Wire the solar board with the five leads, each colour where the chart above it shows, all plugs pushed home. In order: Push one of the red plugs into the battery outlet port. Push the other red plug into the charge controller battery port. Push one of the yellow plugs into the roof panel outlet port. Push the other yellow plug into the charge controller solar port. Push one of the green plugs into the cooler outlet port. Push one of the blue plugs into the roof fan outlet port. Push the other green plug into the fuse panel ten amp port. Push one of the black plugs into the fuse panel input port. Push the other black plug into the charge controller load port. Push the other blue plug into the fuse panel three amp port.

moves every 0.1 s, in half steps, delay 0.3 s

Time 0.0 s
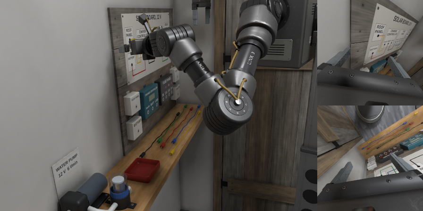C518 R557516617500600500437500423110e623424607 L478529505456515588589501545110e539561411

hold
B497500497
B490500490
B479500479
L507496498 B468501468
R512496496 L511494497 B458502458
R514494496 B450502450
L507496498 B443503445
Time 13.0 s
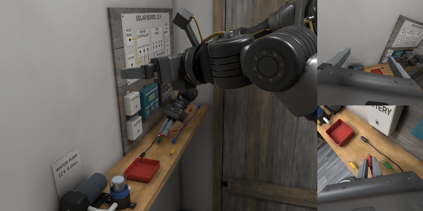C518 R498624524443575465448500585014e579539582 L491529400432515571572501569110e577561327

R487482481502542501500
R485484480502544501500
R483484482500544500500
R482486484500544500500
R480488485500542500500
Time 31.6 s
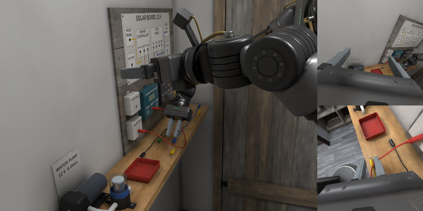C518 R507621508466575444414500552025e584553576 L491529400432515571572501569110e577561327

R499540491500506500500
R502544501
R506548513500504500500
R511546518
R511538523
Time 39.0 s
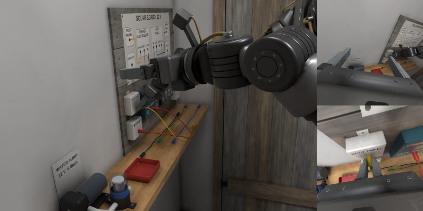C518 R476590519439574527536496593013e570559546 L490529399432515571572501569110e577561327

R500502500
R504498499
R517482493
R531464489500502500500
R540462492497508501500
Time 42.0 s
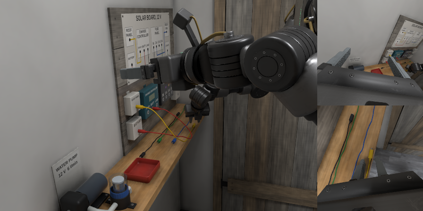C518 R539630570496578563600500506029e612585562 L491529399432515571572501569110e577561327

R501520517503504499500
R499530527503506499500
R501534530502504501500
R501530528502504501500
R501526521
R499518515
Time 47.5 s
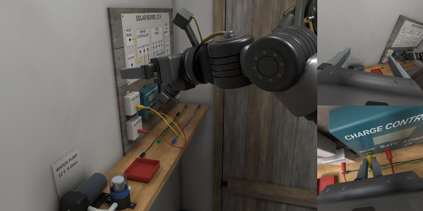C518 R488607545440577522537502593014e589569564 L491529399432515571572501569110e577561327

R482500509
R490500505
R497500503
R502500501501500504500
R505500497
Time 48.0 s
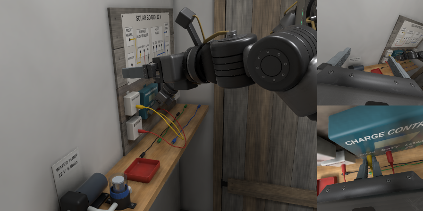C518 R487607546441577522537502593014e587568563 L492529399432515571572501569110e577561327

R505500497
hold
hold
R501498498500500500518
R498498499
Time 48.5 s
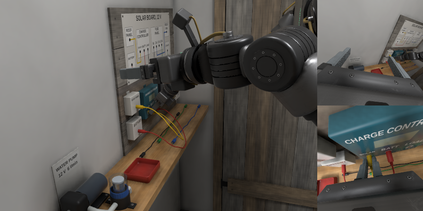C518 R487607546439576522537503593014e588568565 L490529400432515571572501569110e577561327

hold
R499500502
R502502501
R504498499
R517482493
R530464491
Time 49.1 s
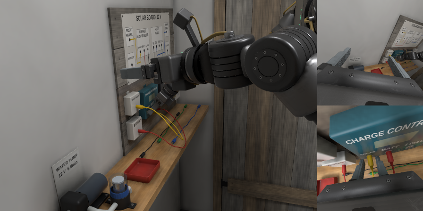C518 R487607545439576522537503593032e588568565 L491529399432515571572501569110e577561327

R537460495498506499500
R540466513498512499500
R546484547497522501500
R551500580497528501500
R555512602497532501500
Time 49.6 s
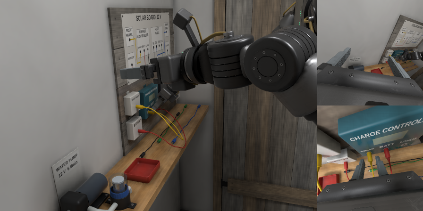C518 R491601544439576522537503593032e591571563 L491529400432515571572501569110e577561327

R554518611499532502500
R554522611499530502500
R550526609499530502500
R550528609500528500500e553494549
R548528611502528501500e551488550
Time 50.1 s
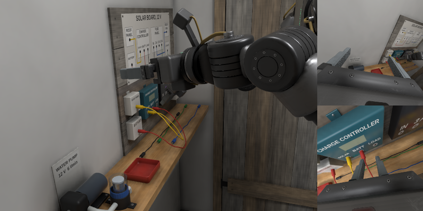C518 R503601562444576534557505582032e601577567 L491529400432515571572501569110e577561327

R548530609503528499500
R548532611503528499500
R545532612503528499500
R544532609502528501500
R544532609504528499500
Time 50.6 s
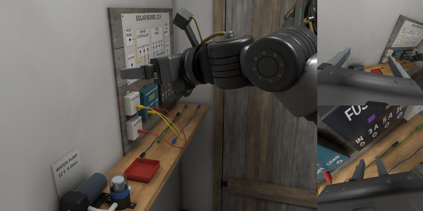C518 R516608589453575546575506566032e613574579 L491529399432515571572501569110e577561327

R544536609504528499500
R542536609504528499500
R543538607504528499500
R540538608506530500500
R539542606507530498500
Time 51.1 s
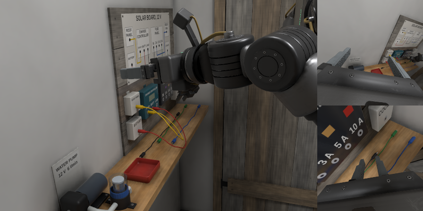C518 R526616616466574558588504547032e620568589 L491529400432515571572501569110e577561327

R531540592507530498500
R522536575507526498500
R513526551506520500500
R507518530504512499500
R503510511503506499500
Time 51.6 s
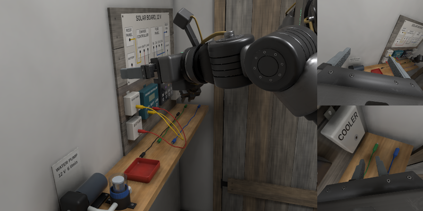C518 R536626642483572568597501524032e618563592 L491529400432515571572501569110e577561327

R499504502502502501500
hold
hold
R500500500
hold
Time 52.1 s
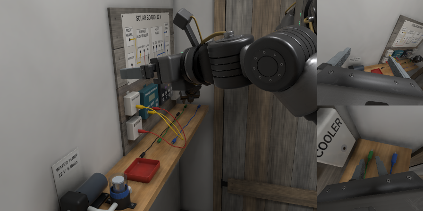C518 R538630649491569572599500513032e612562591 L491529400432515571572501569110e577561327

hold
R499508510
R498520520498500499500
R494530530
R493534534
R494530532
R496524524
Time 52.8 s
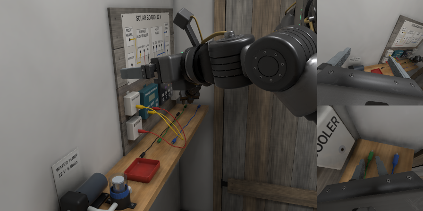C518 R538633652490570571599500513032e610562590 L491529399432515571572501569110e577561327

R497516516
R499510510
R500504506
hold
hold
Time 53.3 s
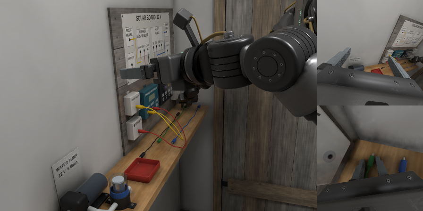C518 R537639658490570571599500513032e599561584 L491529400432515571572501569110e577561327

R502504501498500499468
hold
hold
hold
hold
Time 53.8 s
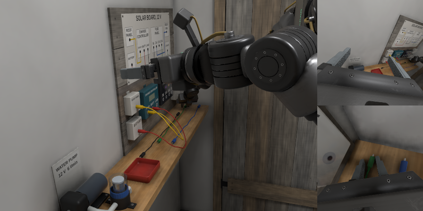C518 R537639658490570571599500513031e598560583 L491529399432515571572501569110e577561327

hold
R499502502
R501492498
R501476496500498500500
R506448496501496498500
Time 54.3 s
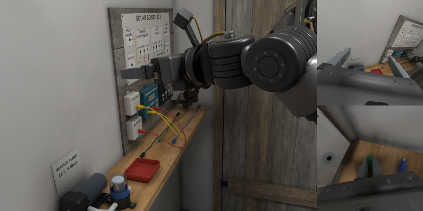C518 R537639658490570571599500513014e598560583 L491529399432515571572501569110e577561327

R512420496501494498500
R515396499501492498500e579484554
R516384503501492498500
R516380509501490498500
R515378511501488498500
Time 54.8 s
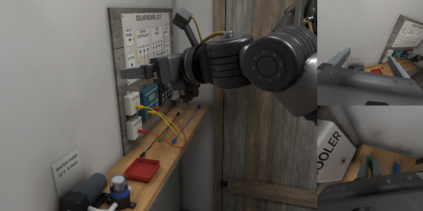C518 R538628657489570571599499516014e608559591 L491529400432515571572501569110e577561327

R515380513501486496500
R515380513501486496500
R515378513501484496500
R517380512501482496500
R517382512502476494500
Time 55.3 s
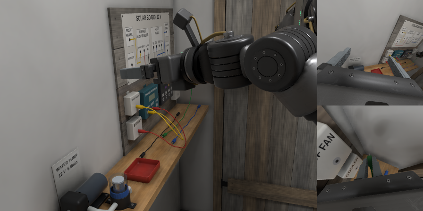C518 R541599659483569570596497526014e622554600 L491529400432515571572501569110e577561327

R516390509502472494500e495482509
R511420499502470494500
R504456487502468494500
R490504459502466494500
R478540434502464494500
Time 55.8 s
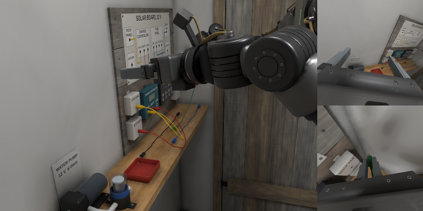C518 R545572661473569567590493544014e625549604 L491529400432515571572501569110e577561327

R469570420502466494500
R469584422501470496500
R472596438501472498500e541536484
R477604455501472498500e545532485
R483610480503470499500e543522491
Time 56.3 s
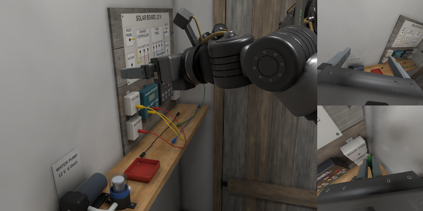C518 R541578648459570559574488566014e629552603 L491529400432515571572501569110e577561327

R488610504503470499500e535514495
R494608532502468501500
R495598547504468501500
R495576547504472501500
R492550537504476501500
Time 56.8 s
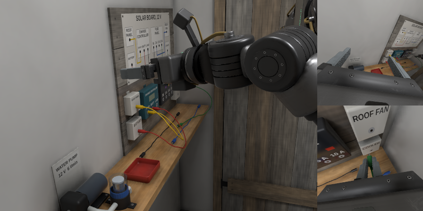C518 R536603642447570548555486582014e638558601 L491529399432515571572501569110e577561327

R491524522502484501500
R492510512502490501500
hold
R497502501500498500500
hold
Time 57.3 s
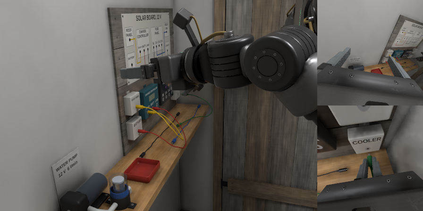C518 R535617650438569538538484591014e636559600 L491529400432515571572501569110e577561327

hold
hold
R493498502500498500500
R484498505
R479500506
R481502506
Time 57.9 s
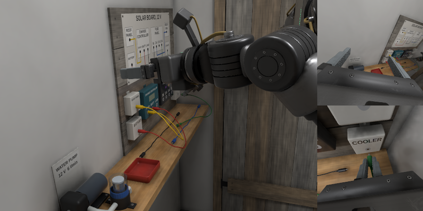C518 R534618651438569537537484592014e635558600 L491529400432515571572501569110e577561327

R482500509
R480498508
R474498508
R471500511502500501500
R473500510
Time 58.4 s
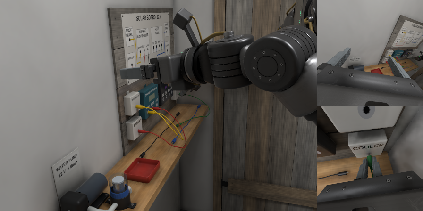C518 R530618652437569536536484592014e630558600 L491529400432515571572501569110e577561327

hold
R488500504 L495502503
R496500501
R500500500
R503500497
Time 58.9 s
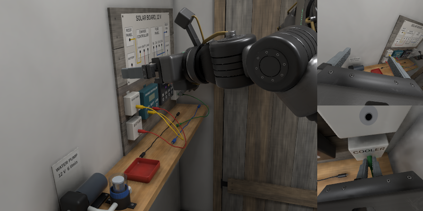C518 R528618653439570536536483592014e626557599 L491529399432515572572501569110e577561327

R505500497 L498500499
hold
hold
L502500501
hold
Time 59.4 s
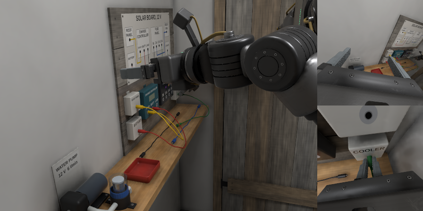C518 R528618653438569537536483592014e628558600 L491529399432515571572501569110e577561327

R503498499500500500518
R500498500
R496500499 L501500496
hold
R498500499
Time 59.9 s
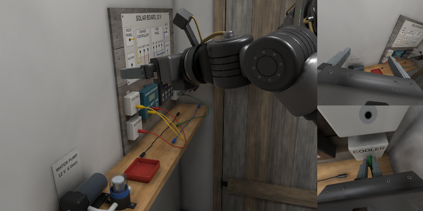C518 R528618653437569537536483592015e628558600 L491529400432515571572501569110e577561327

R502498501
R509490497
R523474489
R533462482498506499500
R538458475496516501500e553502507
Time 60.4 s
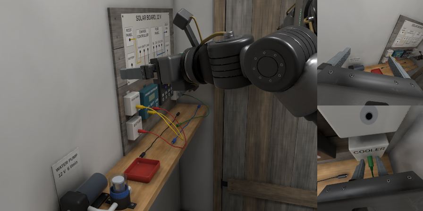C518 R528618653438569537536483592032e627558599 L491529400432515571572501569110e577561327

R534466473495526503500
R529480476495534503500
R526496477495538503500
R525506477495540503500
R525510477497540501500
